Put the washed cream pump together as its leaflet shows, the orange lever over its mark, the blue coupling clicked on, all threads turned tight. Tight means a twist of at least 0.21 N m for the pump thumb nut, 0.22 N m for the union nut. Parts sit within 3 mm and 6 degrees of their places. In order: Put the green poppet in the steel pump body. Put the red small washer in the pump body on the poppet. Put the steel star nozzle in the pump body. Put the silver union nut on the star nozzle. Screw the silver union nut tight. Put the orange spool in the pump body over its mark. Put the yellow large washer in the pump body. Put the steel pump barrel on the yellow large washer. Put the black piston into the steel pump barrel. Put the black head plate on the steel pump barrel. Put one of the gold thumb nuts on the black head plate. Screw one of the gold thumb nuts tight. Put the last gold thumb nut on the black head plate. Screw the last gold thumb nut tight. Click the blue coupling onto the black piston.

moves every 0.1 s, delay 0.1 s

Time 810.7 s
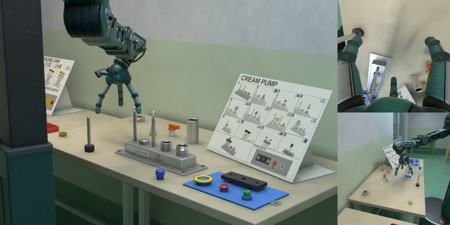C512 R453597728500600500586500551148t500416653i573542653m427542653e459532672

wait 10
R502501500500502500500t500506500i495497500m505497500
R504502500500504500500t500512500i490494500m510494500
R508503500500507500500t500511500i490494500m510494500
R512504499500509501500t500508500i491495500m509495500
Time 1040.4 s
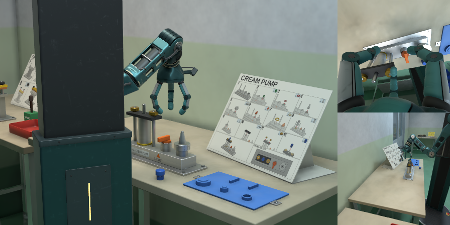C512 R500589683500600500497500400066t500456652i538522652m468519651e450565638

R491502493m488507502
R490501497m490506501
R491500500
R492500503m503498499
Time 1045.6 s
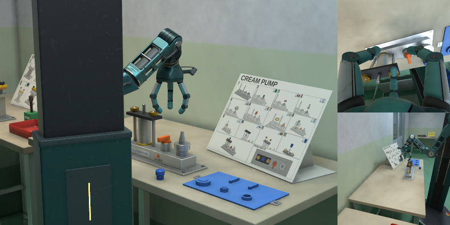C512 R500589686500600500497500400066t500456652i538522652m468518651e450565639

R494502488m489506502
R491501491m488507502
R487501494500498500500
R480501498500494500500m489506501
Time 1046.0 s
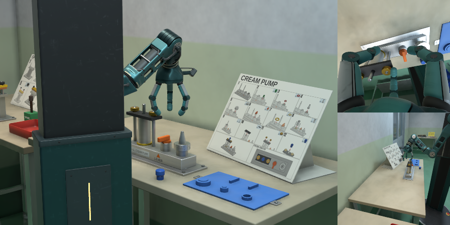C512 R499589681500600500497500400068t500456652i538522652m465520652e449566636

R477501500500493500500m497502500
R478500500500495500500m504498499
R484500499m506496499
hold
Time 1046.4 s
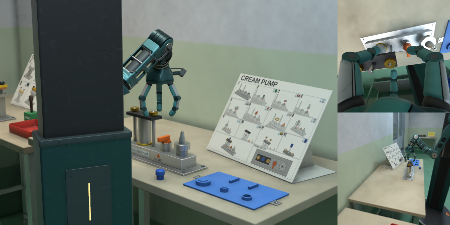C512 R490590680500600500505500400074t500456652i538522652m457525653e443568634

hold
hold
hold
R499500500
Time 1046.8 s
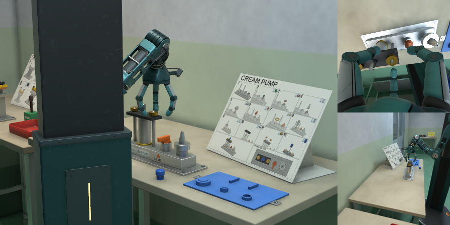C512 R488590680500600500505500400071t500456652i538522652m462522652e442568634

R496501500t500504500i496498500m504498500
R493501500
R494501500t500504500i496498500m504498500
Rt500504500i496498500m504498500
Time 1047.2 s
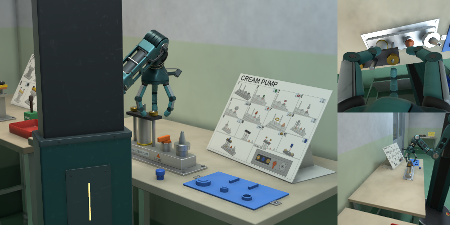C512 R487590680500600500505500400065t500459652i535520652m464521652e441568634

Rt500504500i496498500m504498500
Rt500504500i496498500m504498500
Rt500504500i496498500m504498500
Rt500504500i496498500m504498500
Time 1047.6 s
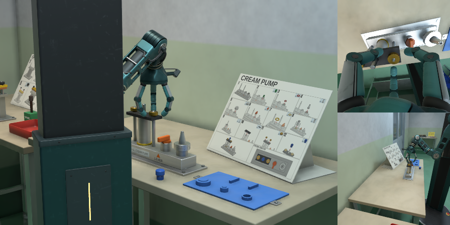C512 R486590680500600500505500400055t500464652i531518652m468518652e440568633

Rt500504500i496498500m504498500
Rt500504500i496498500m504498500
Rt500504500i496498500m504498500
Rt500504500i496498500m504498500
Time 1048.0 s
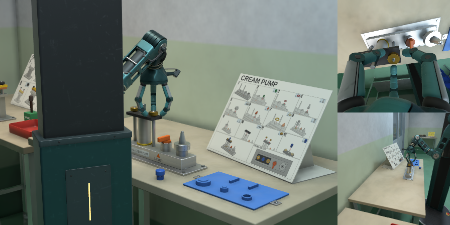C512 R486590680500600500505500400045t500469652i526515652m473516652e440568633

Rt500504500i496498500m504498500
Rt500504500i496498500m504498500
Rt500504500i496498500m504498500
Rt500504500i496498500m504498500
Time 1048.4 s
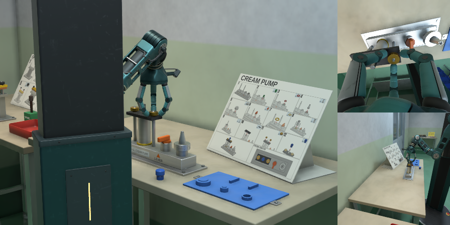C512 R486590680500600500505500400035t500474652i522513652m477513652e440568633

Rt500504500i496498500m504498500
Rt500504500i496498500m499500500
Rt500504500i496498500m499500500
Rt500503498i495497497m507496497
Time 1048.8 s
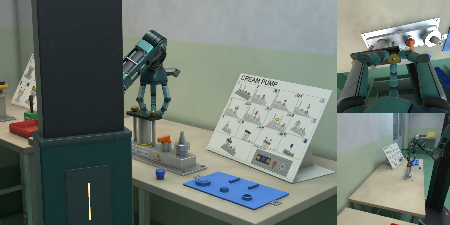C512 R486590680500600500505500400027t500479653i518510653m479512653e440568633

Rt500511495i486492492m517490492
R500500500500501500500t500514493i482490489m520488489
R500500500500508500500t500516492i480488488m522488488
R500500500500515500500
R501499500500519500500t500516492i479487487m522487488
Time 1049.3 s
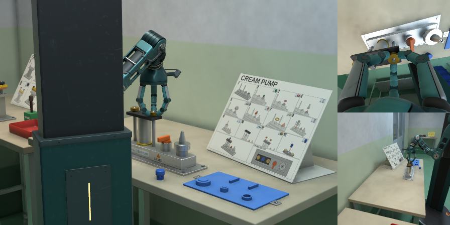C512 R486590680499600500498500400023t500481651i516509651m482511652e440569633

R501499500500520499500t500518490i476486484m524486485
R501499500500521499500t500521489i473484482m527484483
R500499500500521500500t500521488i472483480m528484481
R501499500500520500500
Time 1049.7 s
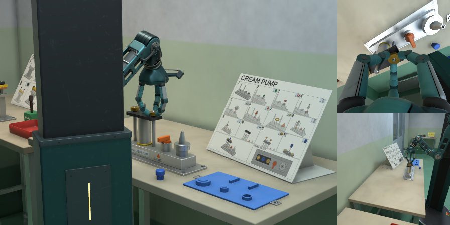C512 R486590680500600500469500405022t500482651i517510652m482510652e436569632

R501499499500520500500
R500499499500521499500
R500499499500520499500
R500499499500513500500
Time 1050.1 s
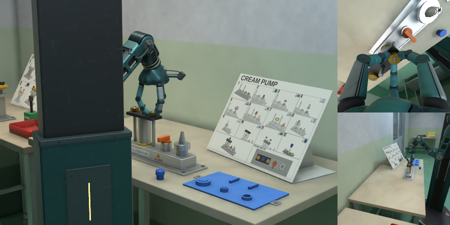C512 R486590680500600500443500418022t500482651i517510651m482510651e434570631

hold
hold
Rt500519490i473484481m530483481
Rt500515493i479487487m523487487
Rt500505498i492495497m508495497
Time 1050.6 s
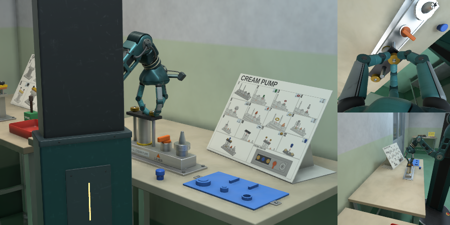C512 R487590680500600500437500422022t500482650i516509651m481511652e434570631

Rt500499500i501500500m499500500
hold
Rt500499499i501501499m499501499
Rt500498499i501501499m498501499
Rt500498500i502501500m498501500
Rt500498500i501501500
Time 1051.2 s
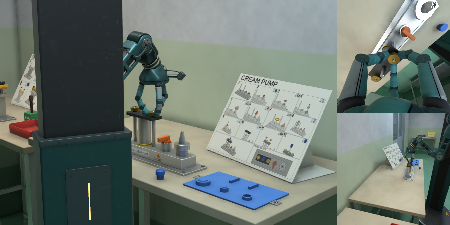C512 R487590680500600500437500422028t500479650i518511652m479512652e434570631

Rt500499500
Ri501501500
R500500500500498500500t500498501i503502500
R500500500500486500500t500497501
R500500500500474500500t500497502i502501501
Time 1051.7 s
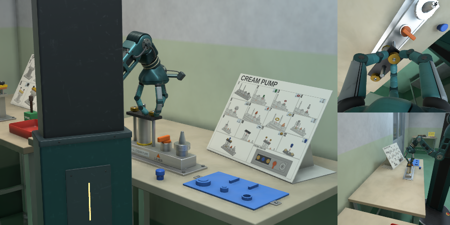C512 R486590680500600500440500420032t500477651i521512652m478513652e434570631

R501500500500468500500t500498501i501501501
R501500500500467500500
R500500500500466500500t500499500m499501500
R500500500500469500500
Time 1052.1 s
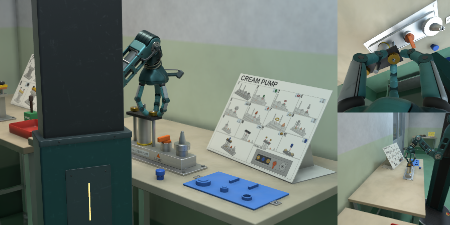C512 R486590680500600500482500402035t500474652i523513653m478513652e437569632

R500500500501480501500
hold
R500500500500499500500
hold
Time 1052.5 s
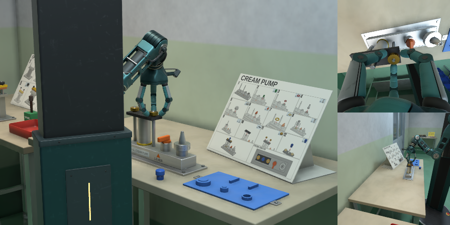C512 R487590680500600501506501400037t500473652i523513653m477513652e440568633

hold
Rt500502500i497498500m502499500
Rt500505500i495497500m504498500
hold
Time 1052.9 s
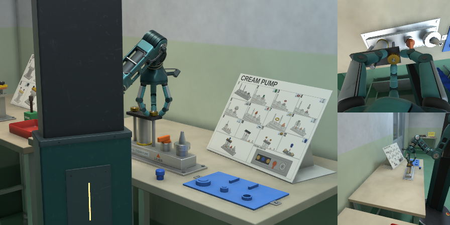C512 R487590680500600500506500400034t500475652i521512653m477513652e440568633

Rt500505500i495497500m504498500
Rt500504500i495497500m501499500
Rt500505500i495497500m499500500
Rt500504498i493496496m506496497
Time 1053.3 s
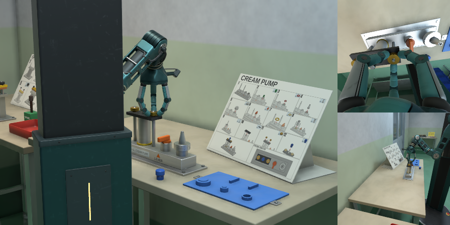C512 R487590680500600500506500400025t500480653i517510654m479512653e440568633

Rt500512494i483490490m518490491
R499500500500502500500t500516491i478488485m523487487
R499499500500508500500i479488487
R499499500500515500500
R499499500500520500500t500517491i476487484m524486485
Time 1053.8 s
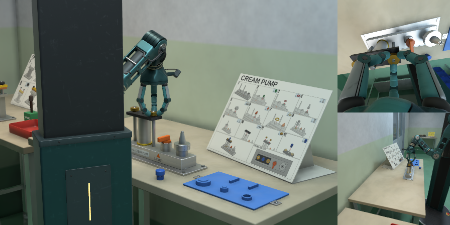C512 R487590680500600500501500400022t500482651i515509652m481511652e440569633

R499499500500521500500t500519490i474485482m527484483
R498499500500521500500t500521488i472484479m530483480
R498499500500521500500
R498499500500522500500m529483481
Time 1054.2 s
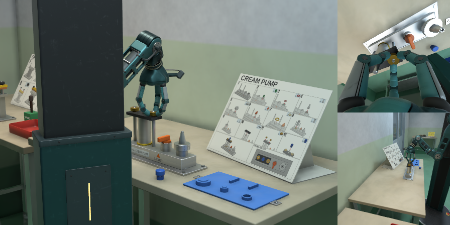C512 R487590680500600500474500403021t500482651i515509652m481511652e437569632

R498499500500522500500i472485480
R498499501500522500500
R498499501500521500500
R498499502501514499500
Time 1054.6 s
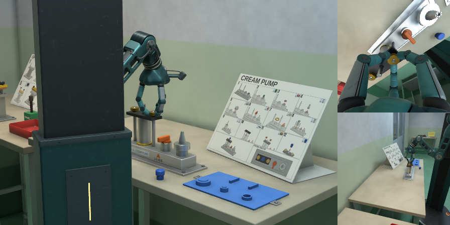C512 R487590680499600499448499415022t500482651i515509652m480511652e435570632

Ri472485481
R501499503500503500500i472485481
hold
hold
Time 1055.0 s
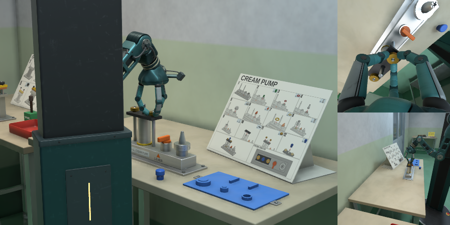C512 R486590679500600500439500421022t500480652i515509652m482510652e433570631

Rt500518491i478488486m521487487
R501498502t500506498i492496497m508495497
Rt500499500i501500500m499500500
R501498502t500499500
R501495501t500498499i500500499m499501499
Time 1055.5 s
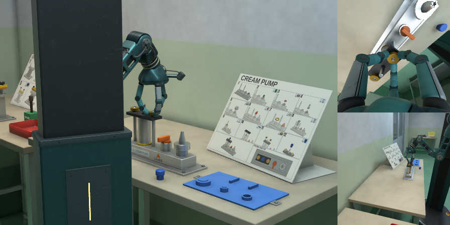C512 R486590680500600500438500421025t500479652i517510653m481511652e434570631

R501491499500500500500t500498500i500500499m499501499
R503486494500499500500t500494500i505503499m496503500
R504485487500498500500t500494501i509505500m494503501
R506489477500497500500t500495501
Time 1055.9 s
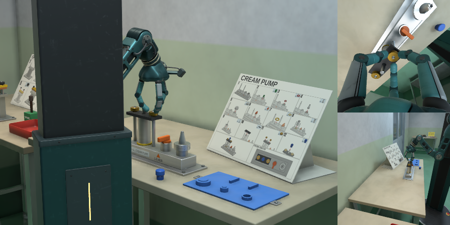C512 R487587679500600500438500421030t500475652i519511652m479512652e435569633

R507495467500496500500
R506503458500495500500
R505510453500494500500t500499500
R504517452499494500500
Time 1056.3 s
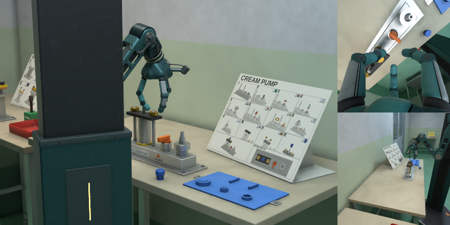C512 R489584666500600500443500418043t500471653i526515652m474515653e435570629

R503523454499494500500
R502528457499493500500
R502531459500493500500
R502533464500494500500
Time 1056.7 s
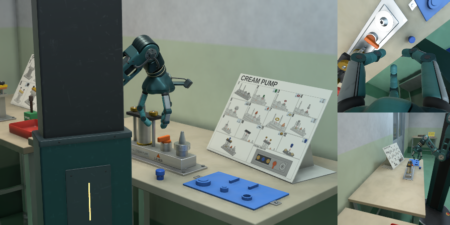C512 R491593646500600500451500413044t500470653i526515652m474515653e427571624

R502533469499494500500
R502531475499495500500
R502527481499495500500
R502523487499496500500
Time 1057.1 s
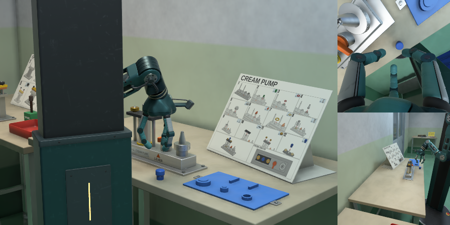C512 R492607633499600501458500409044t500470653i526515652m474515653e423571623

R502519492499497499500
R501513496
R500508499500499500500
R499504500
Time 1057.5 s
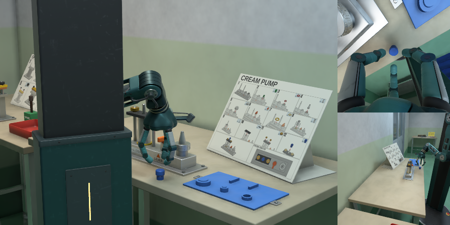C512 R492615629500600500462500407044t500470653i526515652m474515653e422571624

hold
R500500500
hold
hold
R500507500
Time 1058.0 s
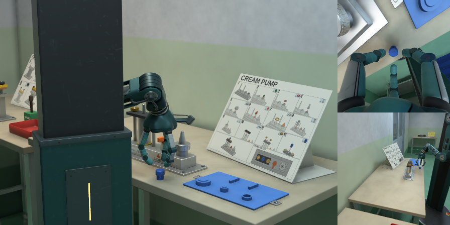C512 R492616629500600500463500407044t500470653i526515652m474515653e422571624

R499514501
R499518501
R500517500
R500513500
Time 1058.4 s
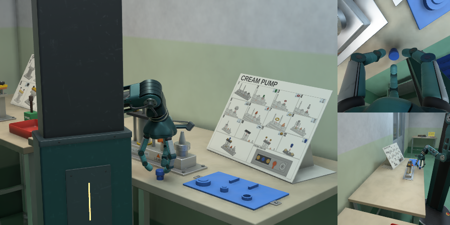C512 R492622629500600500463500407044t500470653i526515652m474515653e421571624

R500508500
hold
R500501500
hold
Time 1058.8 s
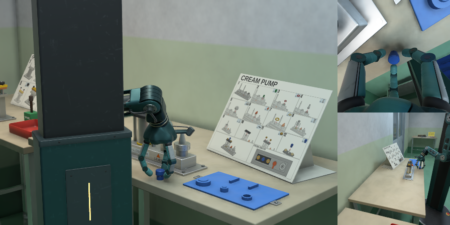C512 R492625629500600500463500407044t500470653i526515652m474515653e421571624

hold
Rt500505500i496498500m505497500
hold
Rt500505500i496498500
Rt500505500i496498500m505497500
Rt500505500i496498500m505497500
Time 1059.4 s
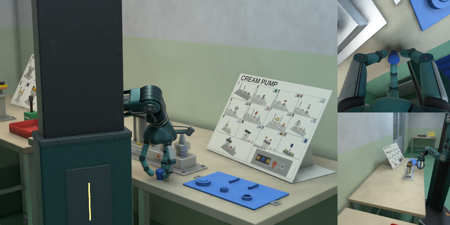C512 R492625629500600500463500407034t500475653i523513652m479512653e421571624

Rt500505500i496498500m505497500
Rt500505500i496498500m505497500
Rt500501500i499499500m501500500
Rt500507497i491495496m510494495
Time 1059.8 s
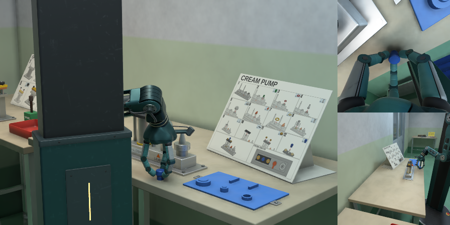C512 R492625629500600500463500407025t500480653i519511653m483510653e421571624

Rt500515492i482490490m519489488
Rt500520489i476486485m525486483
Rm523486485
R500497500t500516492i480488489m520489488
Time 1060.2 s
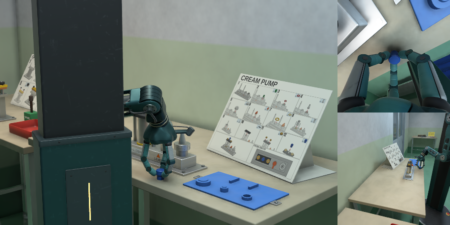C512 R492625629500600500463500407021t500482652i518510652m485509652e421571624

R500493500t500513494i484491492m516491491
R499487503
R498480509500499500500
R496471516t500513494
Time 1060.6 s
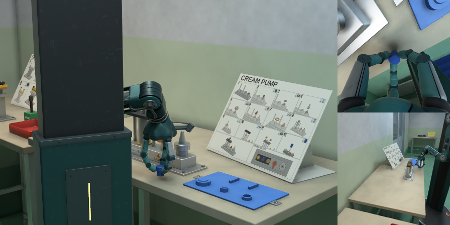C512 R492621630500600500463500407022t500481652i518511652m485509652e421571624

R494464522500499500500
R492461528500499500500t500514493i483490490m517490490
R491461532500498500500t500516492i480488489m520489488
R491463536t500518491i478487487m522488487
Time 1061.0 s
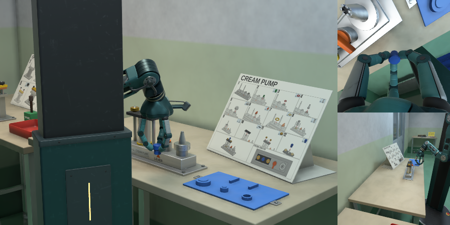C512 R489606640500600500465500406022t500481652i518511652m485509652e421571623

R490465538501498501500i477487486m523487485
R490467541t500518490
R490469543501498500500m523487486
R490471544500498500500
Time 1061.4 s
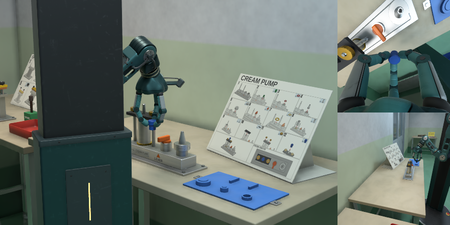C512 R485591657500600500467500406021t500482652i518510652m485509652e426571624

R489472543
R490474542501499501500t500516492i480488488m520489488
R492477539501498501500t500514494i483490491m517490491
R493481534t500513494i484490491m516491491
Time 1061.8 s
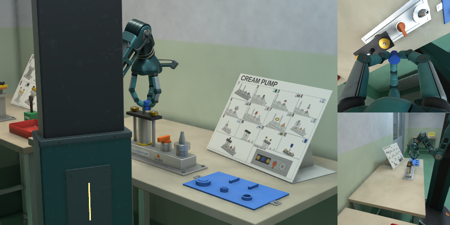C512 R481580675500600500469500405021t500482652i518510652m485509652e436569631

R494485529500499500500
R495491524500499500500
R497497518501499500500
R498503512
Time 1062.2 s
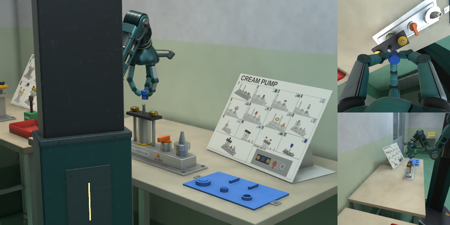C512 R478575686500600499471499404022t500481652i518510652m484509652e442567640

R499505506
R500505501
R500503500
hold
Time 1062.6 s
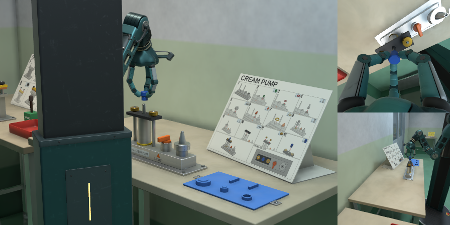C512 R478576689500600500471500404022t500481652i518510652m484509652e441567640

hold
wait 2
R500501500
R499503501
R498504501
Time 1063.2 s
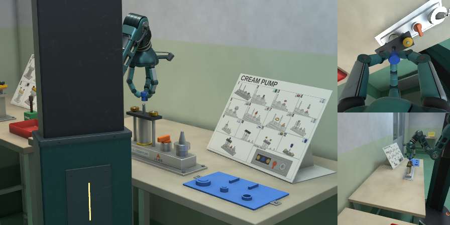C512 R478577689500600500471500404022t500481652i518510652m484509652e441567640

R499505501
R500506500
R500506500
R500505500
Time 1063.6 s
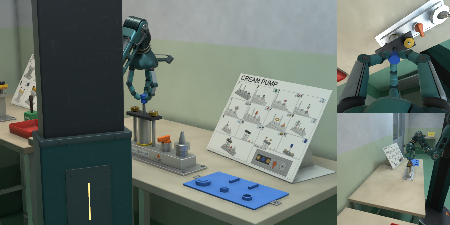C512 R478579689500600500471500404022t500481652i518510652m484509652e440568639

R500505500
R500506500
R500508500t500515493i482489490m518490490
R500507500t500514493i484490491m516491491
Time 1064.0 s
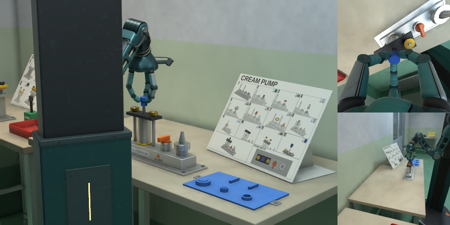C512 R478581689500600500471500404022t500481652i518510652m485509652e438568638

R500505500t500513494i484490492
R500506500t500514494i483489491m517490491
R500507500t500516492i481488489m519489489
R500507500t500518491i479487487m521488487
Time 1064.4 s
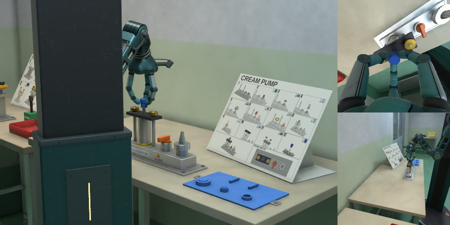C512 R478583689500600501471501404022t500482652i518510651m485509652e437568637

Ri478486486m522487486
Ri478486487
Rt500518491i478486487
hold
R501505501t500509496i488493495m512493495
R501503501t500501500i499500500m501500500
R500501501t500499500i501500500m499500500
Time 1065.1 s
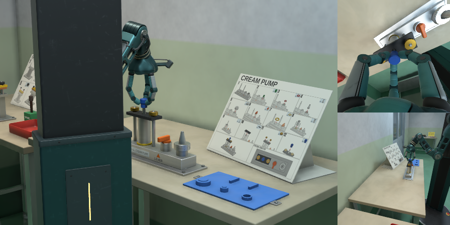C512 R478583689501600501471501404021t500482652i518510651m485509652e437569637

R500500501t500499500i501501500m499501500
R500497500t500498499i501501499m499501499
R500493500t500497500i502501500m498501500
R500488500t500491500i508504500m491505500
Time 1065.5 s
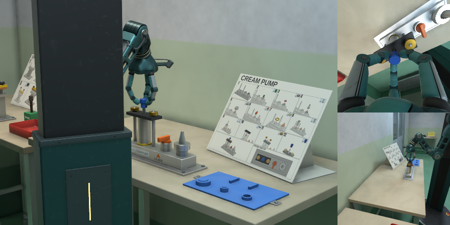C512 R478582689500600500471500404027t500479652i520512652m482510652e438568637

R500485500t500486501i512507501m487508501
R503484501t500483500i515509500m484509500
R508486503t500486500i512507500m488507500
R516487506499501500500i506503500
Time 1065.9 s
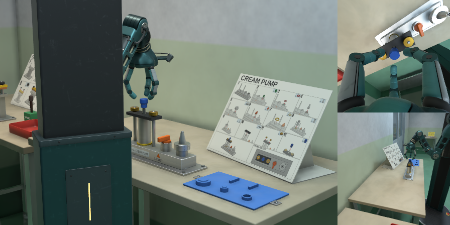C512 R478577689500600500471500404054t500465652i532518652m470517653e441567640

R524486510499502500500
R530486512
R532488512
R529491510500499500500
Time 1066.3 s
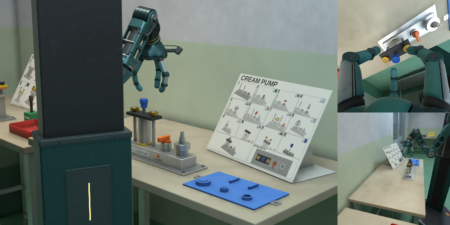C512 R487571693500600499469499405069t500457652i537522652m463521652e450563647

R523492508
R516494506501499500500
R510496504501499500500
R505498502
